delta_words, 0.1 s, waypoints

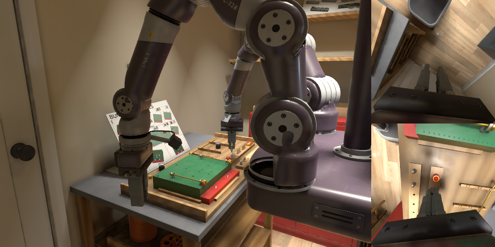R 198 397 1157, 1 100 0, -97 0 24, 5. L -115 314 565, 0 100 -1, -16 -1 -99, 20. Base. Camera 494, -1 24 97, 100 3 0

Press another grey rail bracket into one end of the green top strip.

R left 74 up 7 near 12 ccw 18 close 5 L right 0 tipaway 0 B501501500
